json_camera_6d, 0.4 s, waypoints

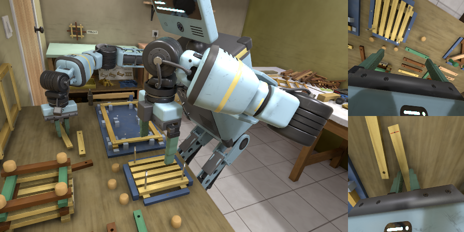R -432 64 828, -11 89 45, -79 20 -58, 18. L -44 68 511, -11 89 45, 56 43 -71, 110. Base. Camera 505, 11 -89 -45
{"right": {"position": [-0.432, 0.064, 0.828], "rotation": [0.600, 0.419, -0.682, -0.793, 0.198, -0.576], "gripper": 0.018}, "left": {"position": [-0.044, 0.068, 0.511], "rotation": [0.822, -0.171, 0.544, 0.559, 0.432, -0.708], "gripper": 0.110}, "base": [0.000, 0.000, 0.000]}

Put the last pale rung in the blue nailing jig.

{"right": {"position": [-0.395, 0.018, 0.828], "rotation": [0.744, 0.372, -0.555, -0.660, 0.274, -0.700], "gripper": 0.000}, "left": {"position": [-0.044, 0.068, 0.511], "rotation": [0.822, -0.171, 0.544, 0.559, 0.431, -0.708], "gripper": 0.110}, "base": [0.000, 0.000, 0.000]}
